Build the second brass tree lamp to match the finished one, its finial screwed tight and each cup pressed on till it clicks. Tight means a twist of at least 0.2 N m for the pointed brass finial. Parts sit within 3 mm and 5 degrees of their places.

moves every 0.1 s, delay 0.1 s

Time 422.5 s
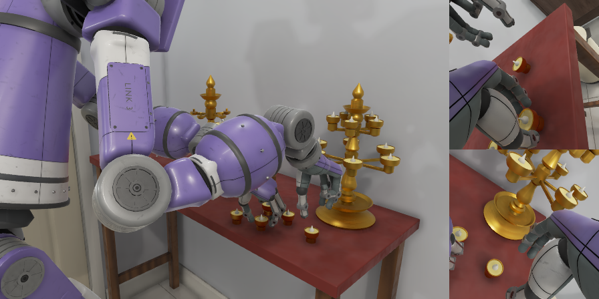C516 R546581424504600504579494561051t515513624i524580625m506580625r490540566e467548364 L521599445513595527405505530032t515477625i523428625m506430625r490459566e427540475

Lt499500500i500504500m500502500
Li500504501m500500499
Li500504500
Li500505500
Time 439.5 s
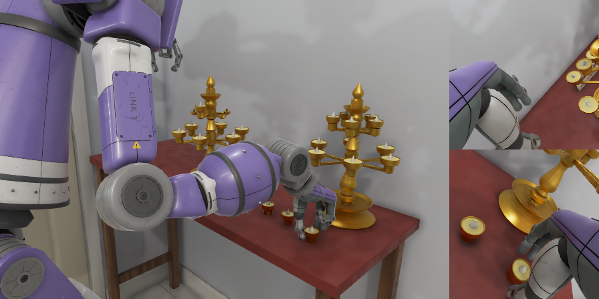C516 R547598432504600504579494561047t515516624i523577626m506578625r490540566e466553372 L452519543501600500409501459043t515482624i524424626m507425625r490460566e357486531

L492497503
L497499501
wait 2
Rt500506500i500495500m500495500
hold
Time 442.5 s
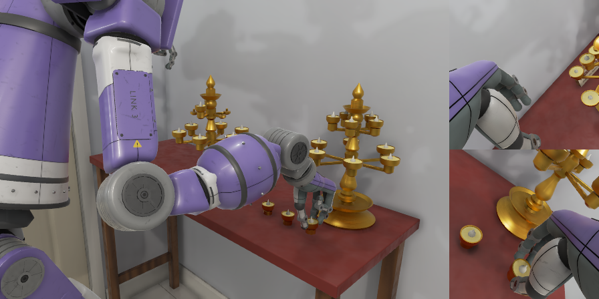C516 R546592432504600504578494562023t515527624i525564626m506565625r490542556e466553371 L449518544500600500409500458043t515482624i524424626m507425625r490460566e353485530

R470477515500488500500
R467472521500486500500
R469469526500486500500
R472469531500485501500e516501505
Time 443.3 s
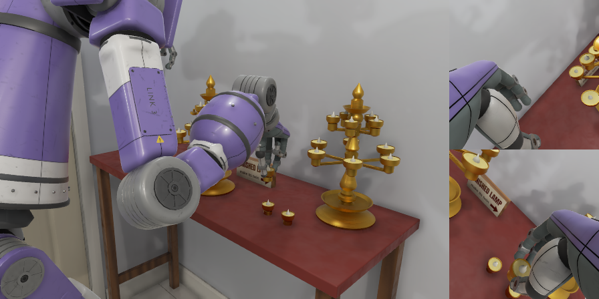C516 R523568454503600505548495588023t515527624i525564626m506565625r490543555e475551371 L449518544500600501409500458043t515482624i524424626m507425625r490460566e353485530

R490469543500485500500
R492471544500485501500
R494472545501485501500e536495547
R495473544501486500500e530493549
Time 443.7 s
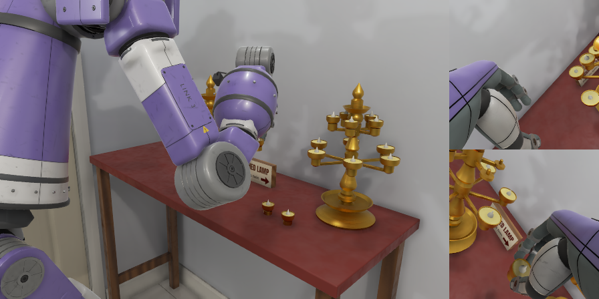C516 R519556473501600505527495596023t515527624i525564626m506565625r490543555e494550386 L449518544500600501409500458043t515482624i524424626m507425625r490460566e353485530

R494474545501486500500
R494475546501486500500
R494476547501485501500
R493477547500485501500
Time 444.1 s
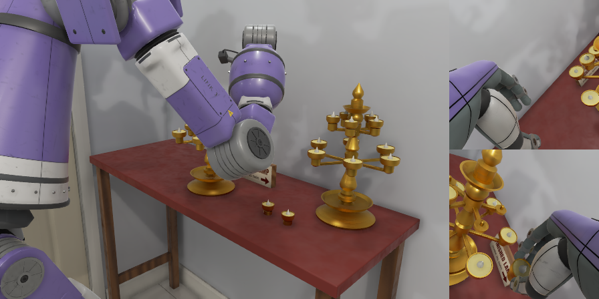C516 R517545493501600505506495600023t515527624i525564626m506565625r490543555e506546408 L449518544500600501409500458043t515482624i524424626m507425625r490460566e353485530

R492479547500485500500i496479492
R488482544501486500500
R484485539501487500500
R479491525501490500500
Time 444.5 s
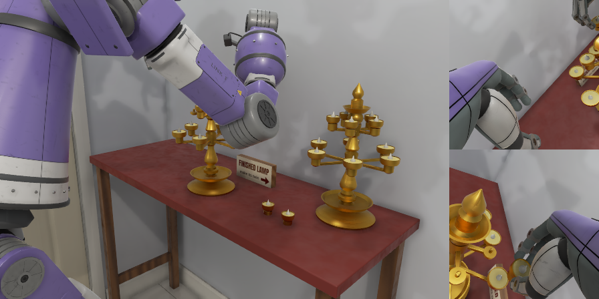C516 R512536512499600504484495599023t515527624i525564626m506565625r490543555e511537429 L449518544500600501409500458043t515482624i524424626m507425625r490460566e353485530

R474498507
R476504495e488512498
R482507493
R490507496
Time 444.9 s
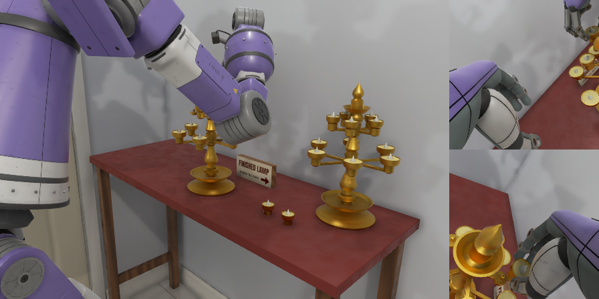C516 R502536515499600505478495597023t515527624i525564626m506565625r490543555e508537435 L449518544500600500409500458043t515482624i524424626m507425625r490460566e353485530

R496504499
hold
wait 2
R500501500
R500503500
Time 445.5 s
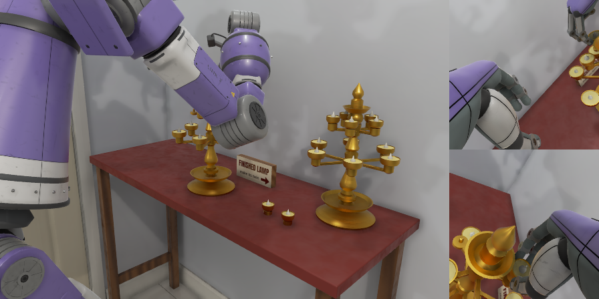C516 R501537514499600505478495597023t515527624i525564626m506565625r490543555e507539434 L449518544500600500409500458043t515482624i524424626m507425625r490460566e353485530

R500506500
R500508500
R500510500
R500510500
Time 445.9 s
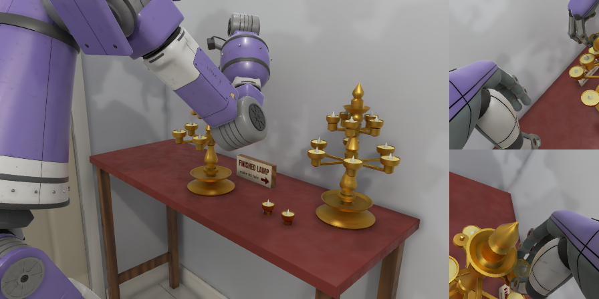C516 R501539514499600505478495597023t515526624i525564626m506565625r490543555e506540433 L449518544500600500409500458043t515482624i524424626m507425625r490460566e353485530

R500506500
hold
hold
R500503500t502518495i498489497m500492498
R500501500t500501500i500499500m500499500
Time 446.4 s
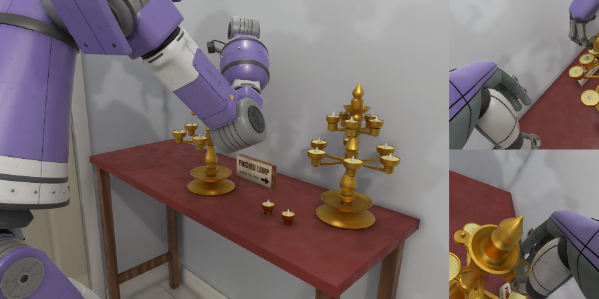C516 R501541514499600506478494597023t515527624i525563626m505565625r490543555e506540432 L448518544500600500409500458043t515482624i524424626m507425625r490460566e353485530

Rt500499500i500501500m500501500
R500499500t500499500i500502500m500501500
R500489500t500499500i500502500m500502500
R504479501t500498500i500502500m500502500
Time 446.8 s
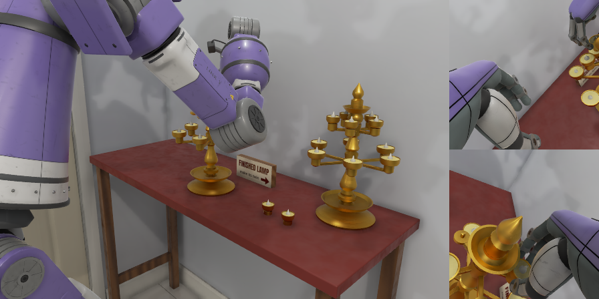C516 R501541514499600505478495597027t515524624i525566626m505567625r490543555e506540432 L449518544500600500409500458043t515482624i524424626m507425625r490460566e353485530

R518479505t500493499i499509499m500509499r500499504
R531486507500501500500t500494500i499509499m501508500r500497506
R530497492501507498500m501505500r500497507
R523508473501513496500r500499506
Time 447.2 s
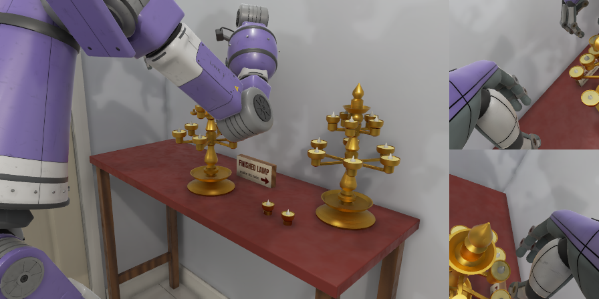C516 R508533516499600505479495598039t515519624i524573625m506574625r490541559e510535436 L448518544500600501409500458043t515482624i524424626m507425625r490460566e353485530

R517517461500517495500r500500504
R514521458500518495500r500501503
R513525459500517495500t500501500r500500502e489520454
R512527460499517495500
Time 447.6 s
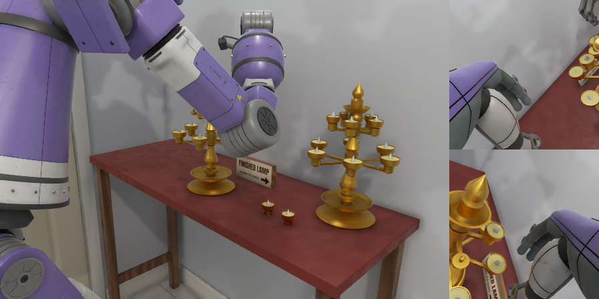C516 R517540499507600506504494600043t515517624i524576625m506575625r490540565e509543415 L449518544500600500409500458043t515482624i524424626m507425625r490460566e353485530

R512529460498518495500
R511530461498518495500
R511531463498517495500
R511532463498517495500
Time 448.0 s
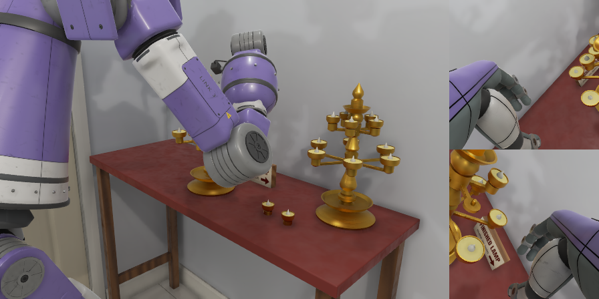C516 R522551484514599502527494596042t515518624i524576625m506575625r490540566e503547400 L449518544500600500409500458043t515482624i524424626m507425625r490460566e353485530

R511532464498517495500
R511532463497517495500
R512531463497517496500
R512532463497518496500
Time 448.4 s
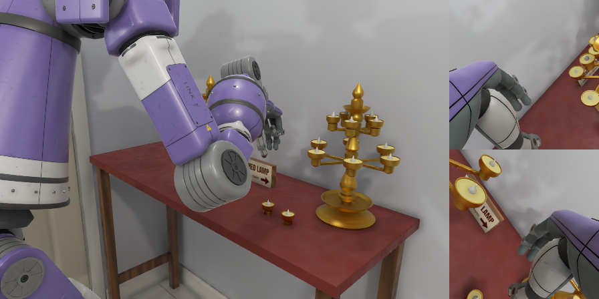C516 R527565468521598495550494587042t515518624i524576625m506575625r490540566e493550383 L449518544500600500409500458043t515482624i524424626m507425625r490460566e353485530

R511529466496516496500
R509525470496514497500
R507518477498511498500
R505513484498508498500
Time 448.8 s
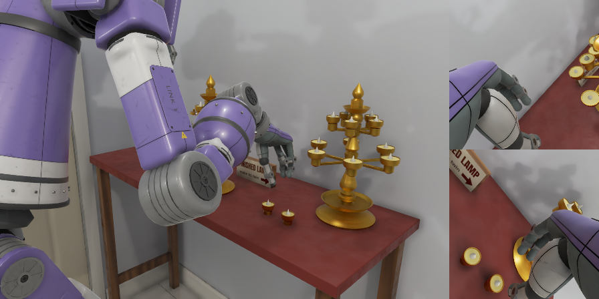C516 R532577453523596485569495573042t515518624i524576625m506575625r490540566e482551374 L449518544500600500409500458043t515482624i524424626m507425625r490460566e353485530

R503506493
R501503498
hold
hold
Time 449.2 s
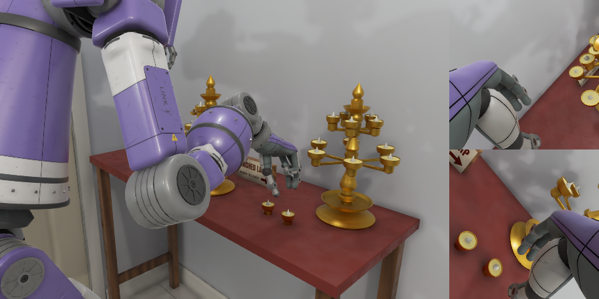C516 R534580449524595482574495568042t515518624i524576625m506575625r490540566e478551372 L449518544500600500409500458043t515482624i524424626m507425625r490460566e353485530

R502508503t500498500i500502500m500502500
R505517506
R508524508m500502500
R509526508
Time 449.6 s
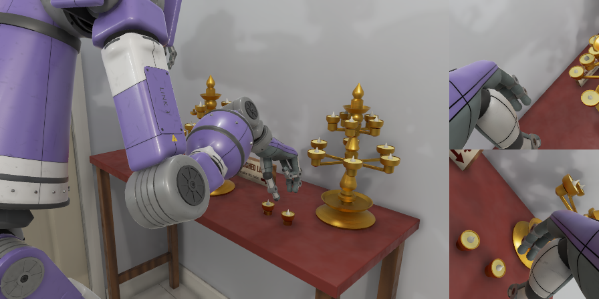C516 R534584450524595481574495568044t515517624i524577625m506576625r490540566e478552373 L449518544500600501409500458043t515482624i524424626m507425625r490460566e353485530

R506526506
R502523503
R501518501
R500512500
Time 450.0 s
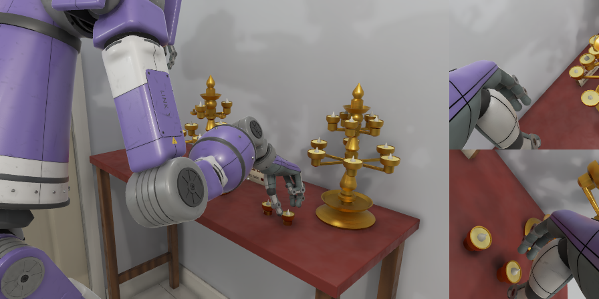C516 R537595452523595481574495568046t515517624i524577625m506577625r490540566e477553376 L449518544500600500409500458043t515482624i524424626m507425625r490460566e353485530

R500506500
hold
hold
R500500500
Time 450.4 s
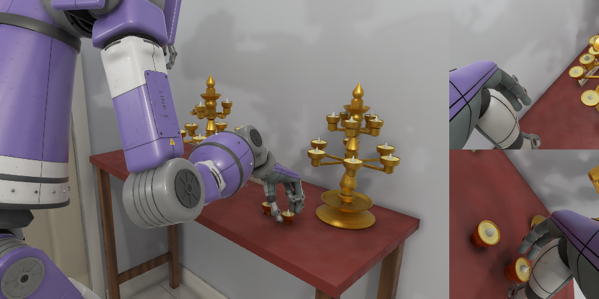C516 R537598452524595482573495568046t515517624i524577625m506577625r490540566e476553376 L449518544500600500409500458043t515482624i524424626m507425625r490460566e353485530

Rt500503500i500498500m500498500
Rt500506500i500495500m500495500
hold
Rt500505500i500495500m500495500
Rt500504500i500496500m500495500
Rt500504500i500496500
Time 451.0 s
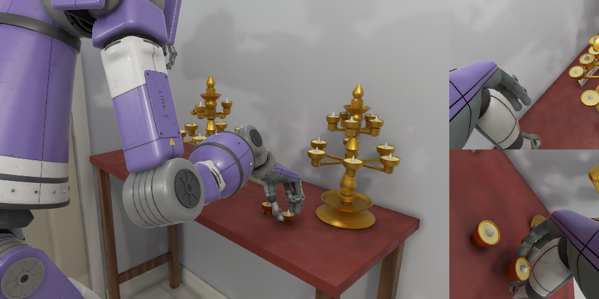C516 R537599452524595482573495568034t515523624i524572625m506571625r490540566e476553376 L449518544500600500409500458043t515482624i524424626m507425625r490460566e353485530

Rt500504500i500496500m500495500
Rt500504500i500496500m500495500
Rt500499500i500496500m500501500
Ri500495500m500501500
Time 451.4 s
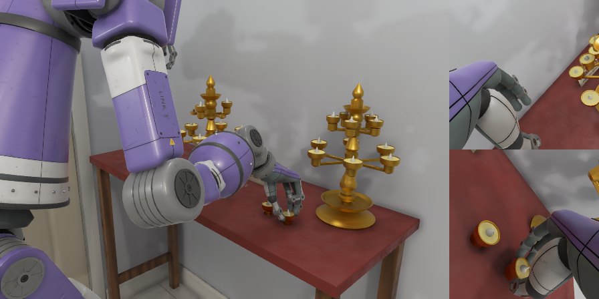C516 R537598452524595482573495568028t515525625i524568625m506568626r490540566e476553376 L449518544500600500409500458043t515482624i524424626m507425625r490460566e353485530

Rt501514497i499495499m500494498r500500499
Rt503528492i498491497m499487496r500500497
Rt503525492i498492497m499489496
Rt503524492i498490497m499489496r500500497
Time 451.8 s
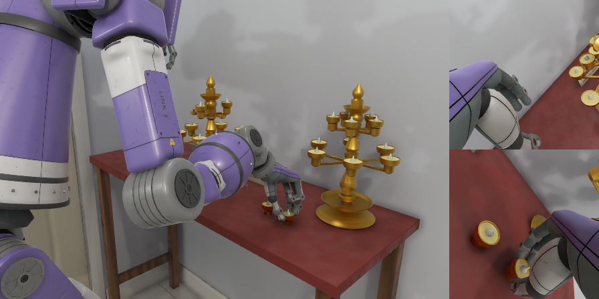C516 R537598452524595482573495568024t515527624i524566625m506567625r490540564e476553376 L449518544500600500409500458043t515482624i524424626m507425625r490460566e353485530

Rt503524491i498488496m500488495r500500497
R500497500t502523492
R500493500r500500497
R500489500t502524492r500500497
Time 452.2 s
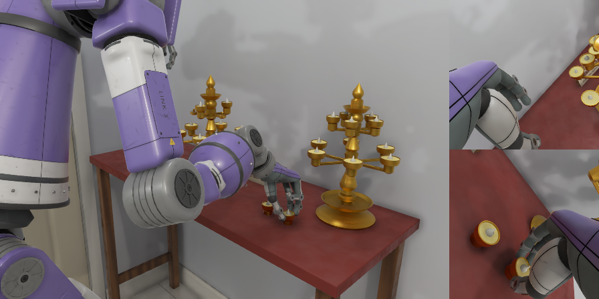C516 R537598452524595482573495568024t515528624i523566625m506567625r490540561e476553376 L449518544500600500409500458043t515482624i524424626m507425625r490460566e353485530

R500487500
R500491500r500501498
R500497500
hold
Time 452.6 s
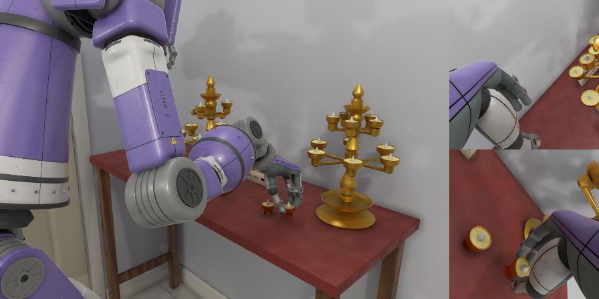C516 R537594452524595482573495568024t515527624i523566625m506567625r490540558e477553376 L449518544500600500409500458043t515482624i524424626m507425625r490460566e353485530

Rr500501499
R500498501
R498490507500498500500
R495480514500496500500t501524492i499489497r500501499
R493470521500494500500
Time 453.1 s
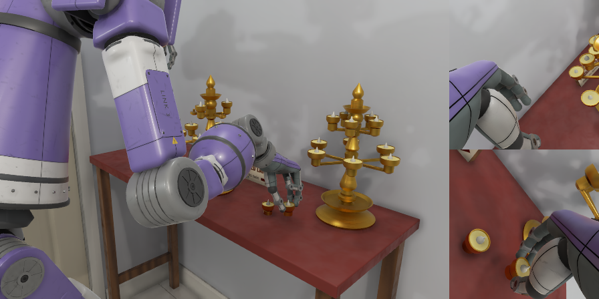C516 R537592454524595482573495569024t515527624i523566625m506567625r490542557e478553377 L449518544500600500409500458043t515482624i524424626m507425625r490460566e353485530

R491461526500492500500
R490456530500491500500
R492455530500490500500t503527490i498487496m500486495
R492455530500490501500t503530488i498485495m500485494
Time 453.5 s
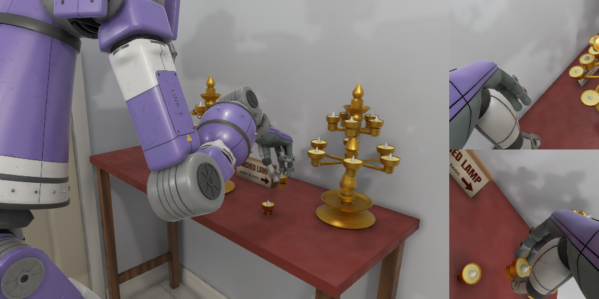C516 R533576464526595485565494576024t514528624i524566625m506567625r490543556e485554384 L449518544500600501409500458043t515482624i524424626m507425625r490460566e353485530

R492455530500491501500t503532487m499484493
R493454530500491500500
R493454530500491500500t504533487i497484495m499483493
R493455530500491500500
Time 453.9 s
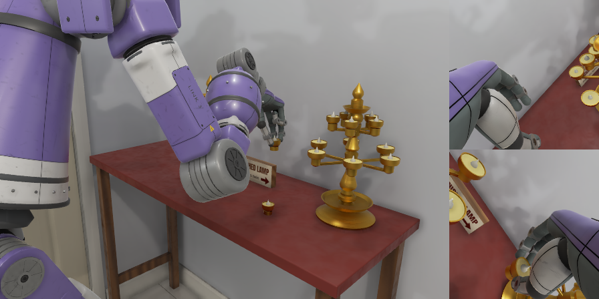C516 R530556478528595489553495585023t514528624i524566625m506567625r490543556e496552401 L449518544500600501409500458043t515482624i524424626m507425625r490460566e353485530

R493454531500490501500t504530488i498485495m500484493
R492455531500490501500
R491455531500491500500
R489454531500491500500t504530489m500484494
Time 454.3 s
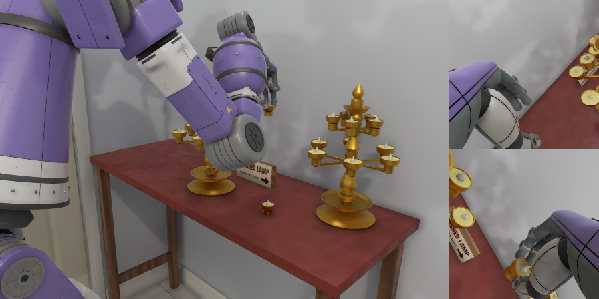C516 R527537491529595492540495591023t514528624i524566625m506567625r490543556e505545421 L449518544500600501409500458043t515482624i524424626m507425625r490460566e353485530

R488457531501491500500e511470542
R485456532501490500500e518462535
R482459531500490501500t504531488i497485495m499483493e521457528
R477463530500490501500t505533486i497484494e514459527
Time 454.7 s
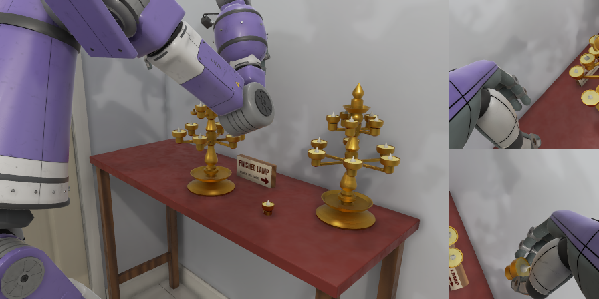C516 R521517505530595497527495596023t514528624i524566625m507567625r490543556e511531440 L449518544500600501409500458043t515482624i524424626m507425625r490460566e353485530

R470469530501490500500e504466527
R460478528501490500500e496475526
R454490523501489500500e496481519
R451506514501489501500t504530488i498485495m499484493e501489507
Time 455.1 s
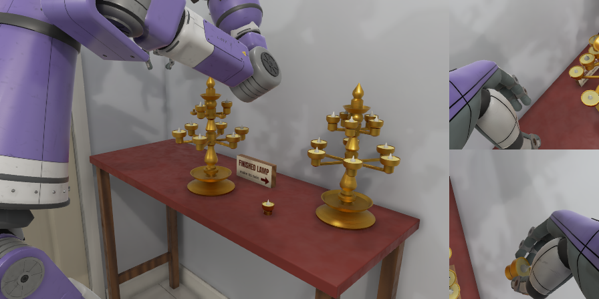C516 R508504517530595501513495599023t514528624i524566625m506567625r490543556e514515452 L449518544500600500409500458043t515482624i524424626m507425625r490460566e353485530

R453520504501490501500t503524492i498488497m499486495r500501499e505495497
R455529497501490501500t504528490i498486496m500485494e507499491
R456536493500490501500t504531488i497484495m500483493e508502489
R461539490500491501500t504533486i497483494e502511490
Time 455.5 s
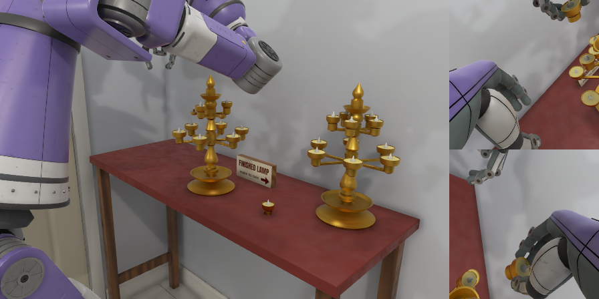C516 R488510521530595506497494600024t515528624i524566625m506567625r490543555e515512452 L449518544500600501409500458043t515482624i524424626m507425625r490460566e353485530

R464540489500491501500m499483492
R467540488500490501500
R476536487500491501500t504530488i498485495m500484493
R497527488500494501500t503523492i499488496m500488495
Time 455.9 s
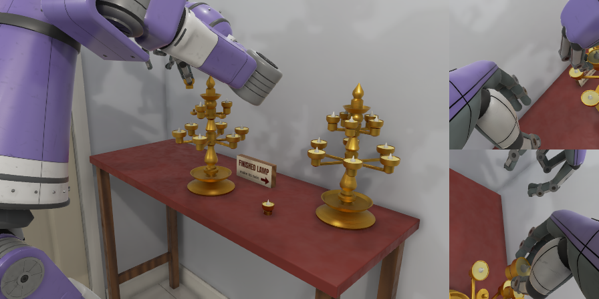C516 R472527517529595510483495598023t514528624i523566625m506567625r490544555e514519448 L449518544500600500409500458043t515482624i524424626m507425625r490460566e353485530

R517517490
R522512493
R516509496i498489497
R507505498
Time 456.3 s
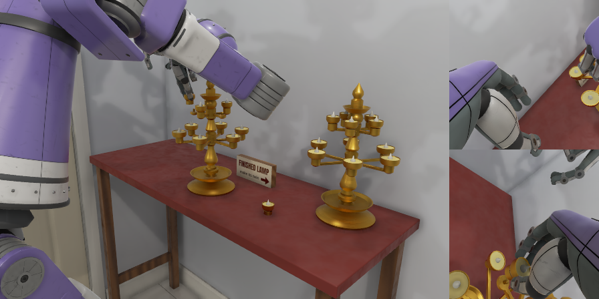C516 R475536512527596512478494597024t515527624i524566625m506567625r490544555e518524438 L449518544500600500409500458043t515482624i524424626m507425625r490460566e353485530

hold
R500500500
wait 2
R500501500
R500503500
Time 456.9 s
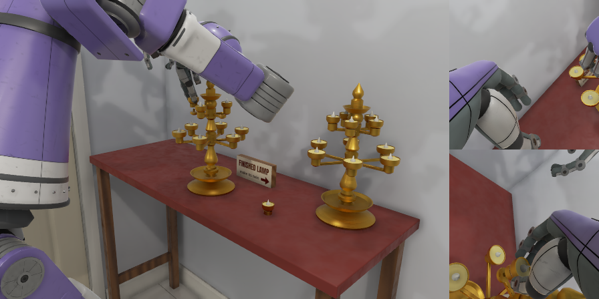C516 R477538512527596511478494597024t515528624i524566625m506567625r490544555e519524436 L449518544500600500409500458043t515482624i524424626m507425625r490460566e353485530

R500506500
R501508500
R501509500
R500509500
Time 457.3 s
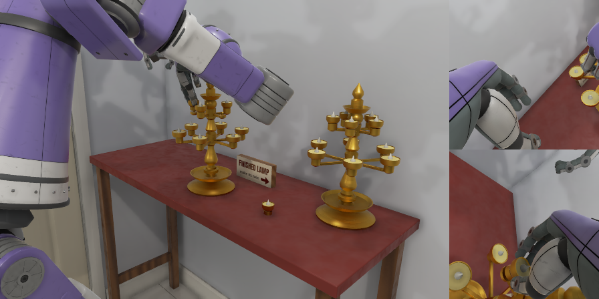C516 R477540512527596511478495597024t515528624i524566625m506567625r490544555e518525435 L449518544500600500409500458043t515482624i524424626m507425625r490460566e353485530

R500506500
Rt503527491i498487496m500486495r500500501
Rt504530489i497485495m500484494
Rt504533487i497483494m500483493
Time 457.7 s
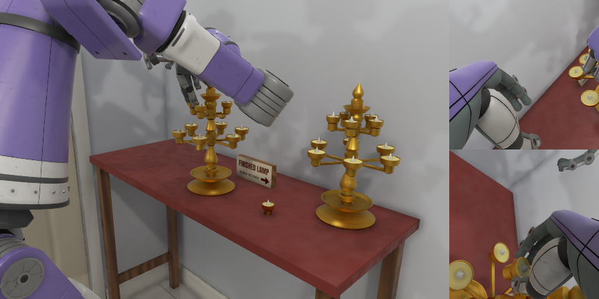C516 R477541512527595512478494597024t515528624i524566625m506567625r490544555e518526434 L449518544500600501409500458043t515482624i524424626m507425625r490460566e353485530

Rt503525491i498487496m499487495
R500502500t501509498i500496499m500495499
R500501500t500499500i500501500m500501500
R500500500t500499500i500502500m500501500
R500498500t500499500i500502500m500502500
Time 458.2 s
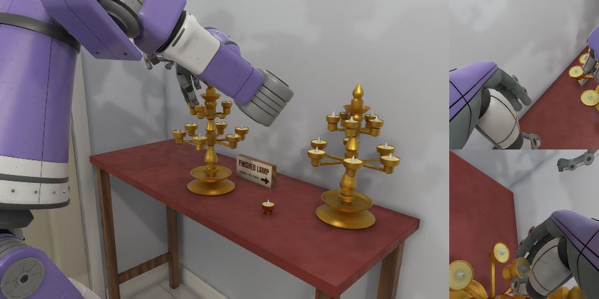C516 R477541512527596512478494597027t514526624i524567625m506568625r490544556e518526434 L449518544500600500409500458043t515482624i524424626m507425625r490460566e353486530

R499488500t500498500i500502500m500502500
R495477501t500494500i500505500m500506500r500499501
R482473505500501500500t501492500i500507500m500506500r500498504
R473474507500502500500t501494500i500505500r500499505e486488536
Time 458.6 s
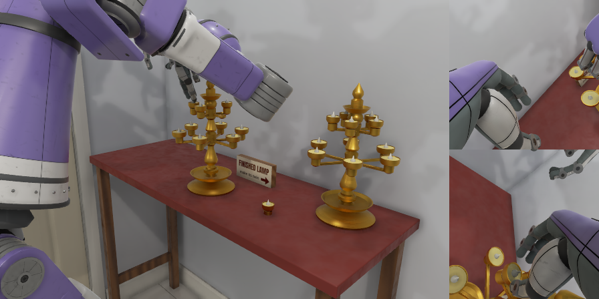C516 R475535512527596512479494598034t514522624i524571625m506572625r490543557e518524437 L449518544500600501409500458043t515482624i524424626m507425625r490460566e353485530

R491467503499506501500r500499505
R517459497499511503500r500499505e509471512
R534458492500512504500r500499504e525459495
R540463489500512504500r500499504e532453483
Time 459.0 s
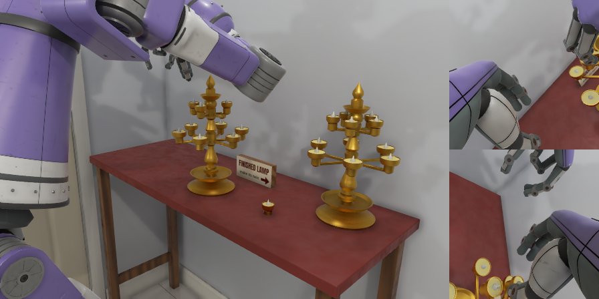C516 R475520512526596508490494599042t515518624i524575625m506575625r490541563e517516448 L448518544500600500409500458043t515482624i524424626m507425625r490460566e353485530

R543471485500512504500t500501500e532456470
R546479481500513504500e528467461
R546492476500513503500e522486455
R546506473500512503500
